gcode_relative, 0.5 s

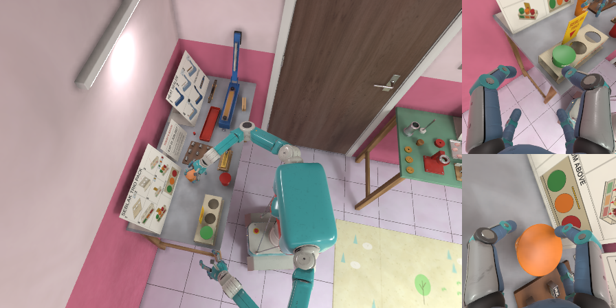R 602 -267 68, 62 16 -77, 26 -96 1, 90, tips 0 -51 123, 39 0 123, 0 53 124, -98 0 106. L 480 241 158, 46 -58 -67, -25 -81 52, 90, tips 0 52 123, 51 0 123, 0 -52 123, -52 0 123. Base. Camera 398 407 1625, -2 -46 -89, -100 3 1

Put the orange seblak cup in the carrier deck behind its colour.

T1 G91 G1 X0.0 Y0.0 Z0.0 A0.0 B0.0 C0.0 S63.8
T1 M100 (thumb) 0.0 16.7 -0.8
T1 M100 (middle) 0.0 -10.7 0.6
T2 G91 G1 X0.0 Y0.0 Z0.0 A0.0 B0.0 C0.0 S90.4
